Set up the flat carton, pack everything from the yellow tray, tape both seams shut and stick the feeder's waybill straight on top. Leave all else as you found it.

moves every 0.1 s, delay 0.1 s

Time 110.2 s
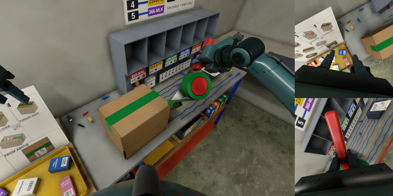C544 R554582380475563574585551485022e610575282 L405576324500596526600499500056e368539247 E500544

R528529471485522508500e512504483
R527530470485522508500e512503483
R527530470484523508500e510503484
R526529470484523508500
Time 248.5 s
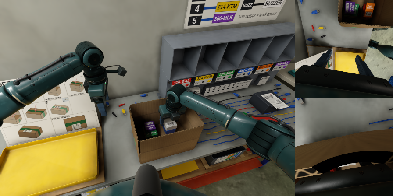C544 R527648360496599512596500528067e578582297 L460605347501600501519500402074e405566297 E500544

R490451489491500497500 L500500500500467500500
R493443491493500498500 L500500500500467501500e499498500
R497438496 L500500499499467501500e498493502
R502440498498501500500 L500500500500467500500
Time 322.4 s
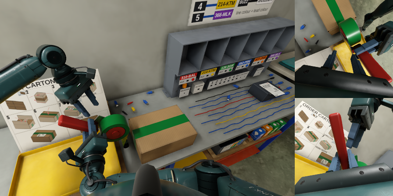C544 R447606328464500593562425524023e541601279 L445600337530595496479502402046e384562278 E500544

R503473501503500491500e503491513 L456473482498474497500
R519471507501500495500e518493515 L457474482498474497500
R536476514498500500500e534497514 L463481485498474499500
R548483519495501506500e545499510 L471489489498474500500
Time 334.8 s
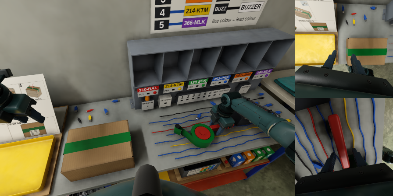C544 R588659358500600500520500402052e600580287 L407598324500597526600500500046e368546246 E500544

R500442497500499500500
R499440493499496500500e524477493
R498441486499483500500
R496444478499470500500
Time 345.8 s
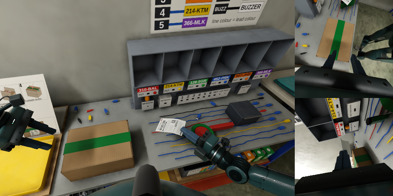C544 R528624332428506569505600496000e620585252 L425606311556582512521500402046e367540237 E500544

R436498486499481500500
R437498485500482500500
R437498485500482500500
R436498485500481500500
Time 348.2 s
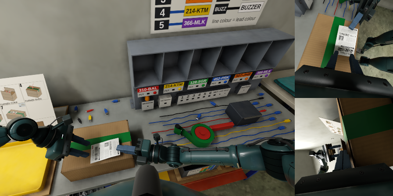C544 R472635319402507518507600498000e585590288 L445631315556582513522500402036e372561252 E500544

hold
L502503500
L506510501
L509515502
L509516502
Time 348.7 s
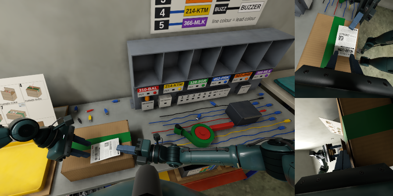C544 R472635319402507518507600498000e585590288 L447634315556582512521500402036e373564253 E500544

L507515501
L503514501
L500511500
R501501500500500500500 L499510500
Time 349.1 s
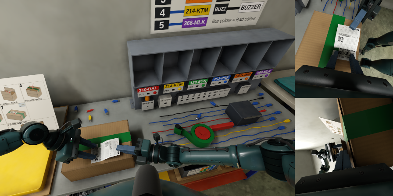C544 R471635319402507518507600499000e585590289 L449638316557581513521500402036e374567255 E500544

L499507500
L499506500
L499505500
hold
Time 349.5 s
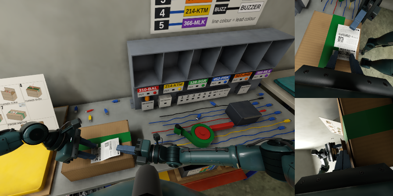C544 R471635319402507518507600499000e585590288 L449638316557581513521500402036e374567255 E500544

hold
R501500501499500500514 L499504500
L499503500
hold
hold
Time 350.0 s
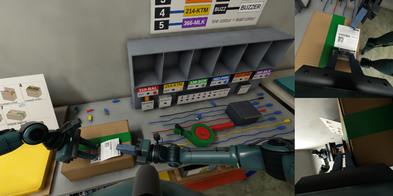C544 R471634319402506518506600499013e585590289 L449638316557581513521500402036e374567255 E500544

L499504500
hold
R502503501
R505503501e502497503
R511502503
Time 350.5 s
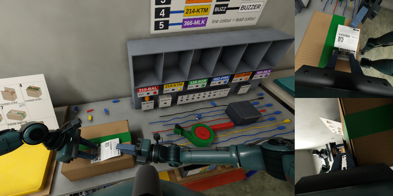C544 R472634319402506518506600499013e586589289 L449638316557581513521500402036e374567255 E500544

R520501505
R529500508
R535499511
R533503512
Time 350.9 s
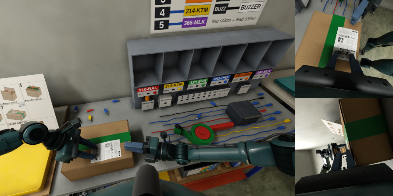C544 R481634321402507518507600499014e590586289 L449637316557581513521500402036e374566255 E500544

R524511512
R512520510
R501525509
R493522505
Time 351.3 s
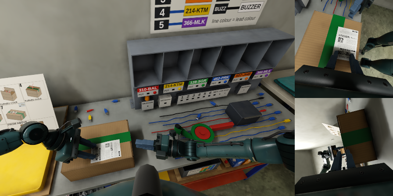C544 R489639326402507518507600499014e593583290 L449637316557581513521500402036e374566255 E500544

R490513501
R491505499
hold
hold
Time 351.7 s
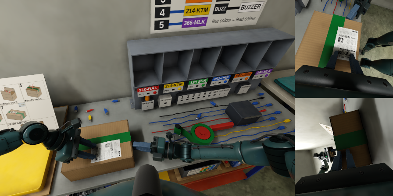C544 R486644326402507518507600499014e587588290 L449637316557581513521500402036e374566255 E500544

hold
L503504501
L510504502
L517504503
L520504504
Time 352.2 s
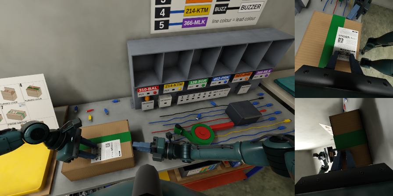C544 R487644327402507518507600499014e587587290 L451637317556582513522500402036e375568257 E500544

R498500500 L520504504
L521503504
L522503504
L522503504
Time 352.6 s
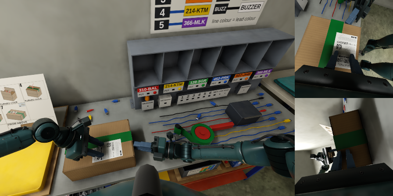C544 R487644327402507518507600499014e588587290 L457637318556582512521500402036e377571259 E500544

L521503504
L520503505
L520503504
L520503504
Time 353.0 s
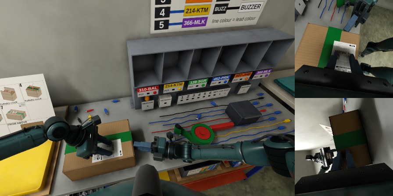C544 R487644327402507518507600499014e587587290 L465637320556582512522500402036e381575263 E500544

L519503504
L520503505
L520503505
L521503504
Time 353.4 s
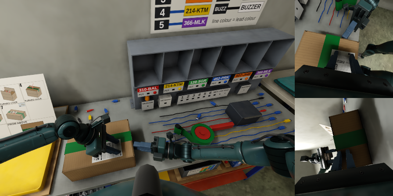C544 R487644327402507518507600499014e587587290 L472637321556582512522500402036e385578267 E500544

L517503503
L509503502
hold
hold
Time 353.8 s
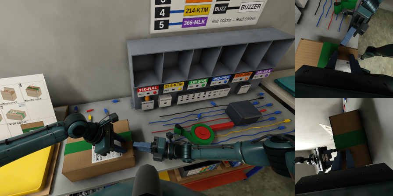C544 R487644326402507518507600499014e587587290 L478638322556582512522500402036e389581270 E500544

R507491498500500500540 L491488499500500500524
R517481496500500500540 L481474496
R525471495500500500540 L468466492
R524464493 L460469486
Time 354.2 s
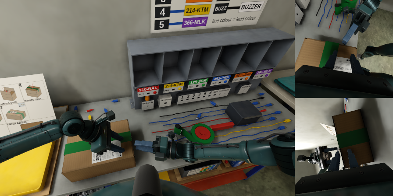C544 R491639325402507518507600499034e596582289 L473631321556582512522500402050e383575266 E500544

R522459492500500500500 L452471483
R520456492 L447472480
R520454492 L444472478
R519458493 L444473478
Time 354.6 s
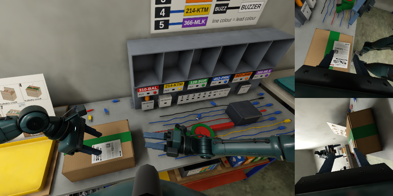C544 R499623322402507518507600499060e607573286 L455620314556582513522500402060e373562255 E500544

R512474495 L444473478
R504491498 L444473479
R500499500 L444473479500499500500
L448475480e506457463
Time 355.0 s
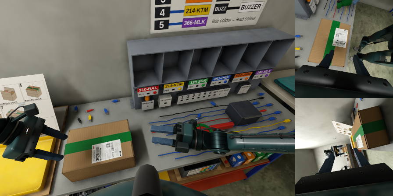C544 R505612320402507518507600499060e615565283 L432608305556582513521500402060e367538236 E500544

L467484487
hold
L499501500
hold
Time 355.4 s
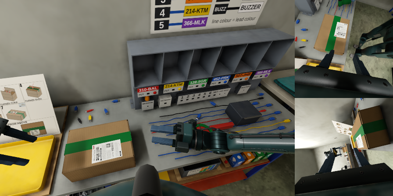C544 R505612320402507518507600499060e615566283 L417601299556582513522501403060e369526226 E500544

hold
hold
R521499499
R542497498
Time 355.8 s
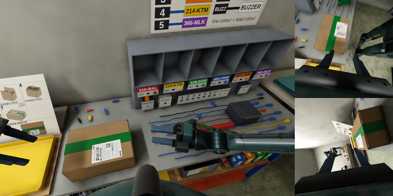C544 R505612320402507518507600499060e616564282 L417601299556582513522500403060e368526226 E500544

R553496497e522475482
R551495496500499501500
R551496497
R547497497500498500500
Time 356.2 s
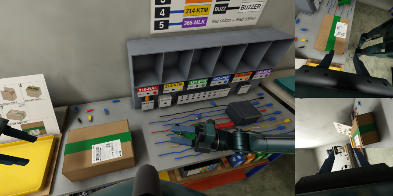C544 R527610319402507517507600499060e625555273 L417601299556582513522500403060e368526226 E500544

R531498498
hold
hold
R499500501
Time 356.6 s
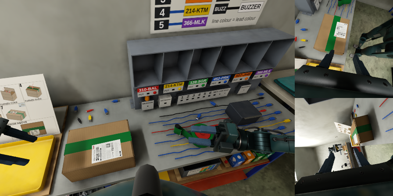C544 R537609318402507516507600499060e627552270 L417601299556582513522500403060e368526226 E500544

R497502502500500499460 L502503501500500500476
R482512509501500496460 L512518508
R464524517502500493460 L522535517
R455530521502500491460 L527544522
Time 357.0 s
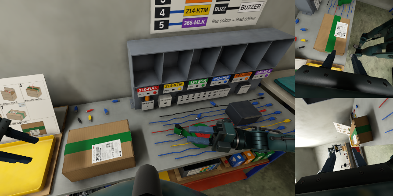C544 R532613321402510516510599500043e623556276 L420606301556582513522500403041e367533232 E500544

R454530522502500490462 L527544521500499500500
R456530521502501489500 L526542519
R456531521503501489500 L524539517
R456530521503501490500 L516530512500499500500
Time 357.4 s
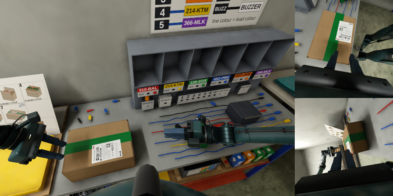C544 R515624329404522516522597503011e613562286 L430622309556582513523500403036e367547242 E500544

R457529520502500490500 L507521506
R464524515502500493500 L502515501
R472519510501500495500 L502514499
R479515505 L501514500
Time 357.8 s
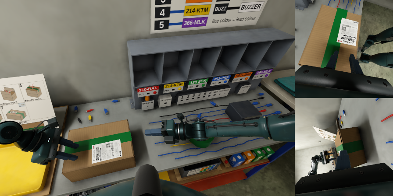C544 R496637337407534517535593506000e595570297 L435633312556582513524500403036e370557247 E500544

R482512503500501499500 L501513500
R483511501 L501508500
R484510501
R490506501
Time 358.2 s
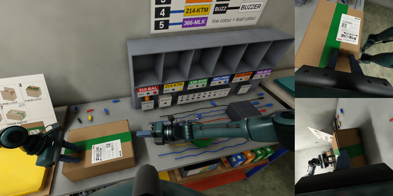C544 R488642338408535518536593506000e587575298 L435638313556582514524500403036e370559248 E500544

hold
hold
hold
hold
hold
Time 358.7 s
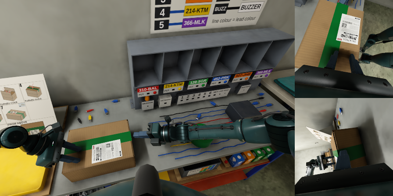C544 R486643338408535518536593506000e587576298 L435638312556582514524500403036e370559248 E500544

L500503500
L500504500
L500506500
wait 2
R498501500
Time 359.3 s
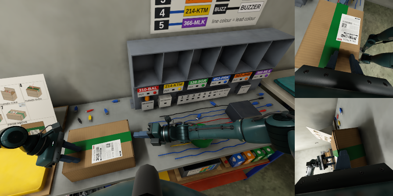C544 R486643338408535518536593506000e586576299 L435638313556582514524500403036e370559248 E500544

R497501500 L500507500
R495500500
R495500500 L500506500
R495502499
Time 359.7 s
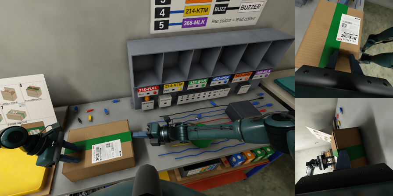C544 R485643338408535518536593506000e586576299 L435638313556581514524500403036e370559248 E500544

R495506499
R495508499
R494510498
R494511498
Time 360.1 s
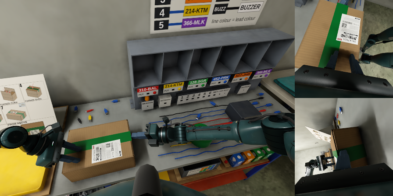C544 R484644338408534518536593506000e584578298 L435638313556582514524500403036e370559248 E500544

R495512498
R495513498
R495514497 L500507500
R495514497
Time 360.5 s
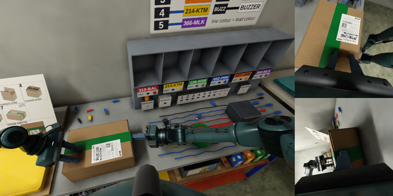C544 R484647339408534519535593506000e582580298 L435638313556582514524500403036e370559248 E500544

R494513497
R494511497
hold
hold
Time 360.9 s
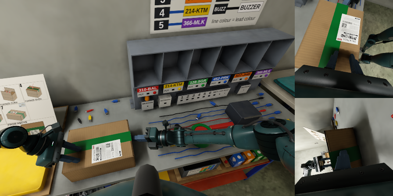C544 R484650338408534519535593506000e581581297 L435638313556582514524500403036e370559248 E500544

hold
hold
R509496494500499498540 L495492499500500501524
R522485490499498499540 L489477496
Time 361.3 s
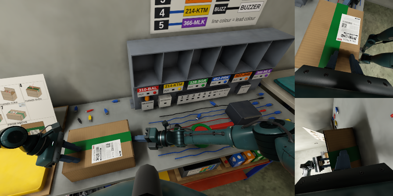C544 R484650338408534519536593506000e581581297 L435638313556582514524500403036e370559248 E500544

R529467487498499504540 L485462493
R527455480497500510540 L483457487
R524448477497500513540 L479455482
R522446476497499514535 L476454478
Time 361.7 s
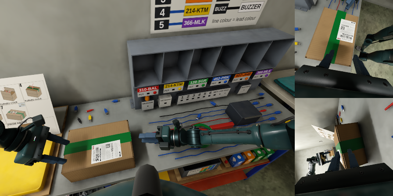C544 R496633329405525517526597503034e601572292 L427619307555582514524500403060e367542239 E500544

R522445475497499515500 L475452476
R521448476497500514500 L478455477
R513467485498500509500 L487472485
R505487495
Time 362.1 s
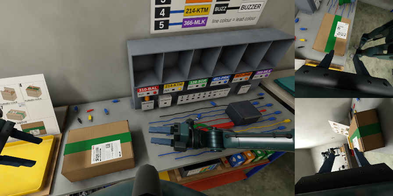C544 R504614321402510516510600499060e612567285 L419603299555582514524501403060e368526228 E500544

L499501500
L499501501499500500500
L500500500
hold
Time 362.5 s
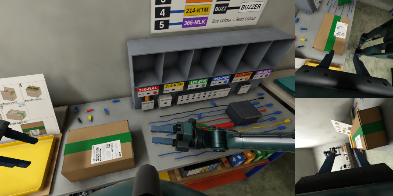C544 R505613321402508515508600499060e614566283 L418602298555582513524500403060e369524226 E500544

hold
hold
hold
hold
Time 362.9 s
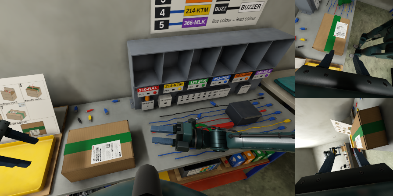C544 R505613320402508515508600499060e614566283 L418602298555582513524500403060e369524226 E500544

hold
hold
hold
hold
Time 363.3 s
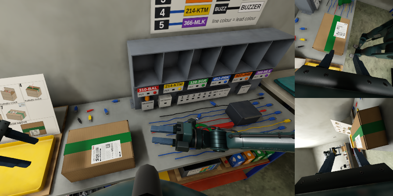C544 R505613320402508515508600499060e614566283 L418602298555582513524500403060e369524226 E500544

hold
hold
hold
hold
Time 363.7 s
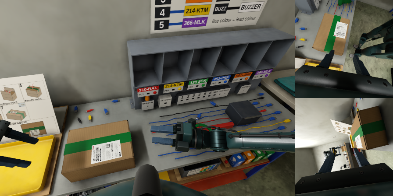C544 R505613320402508515508600499060e614566283 L418602298555582513524500403060e369524226 E500544

done
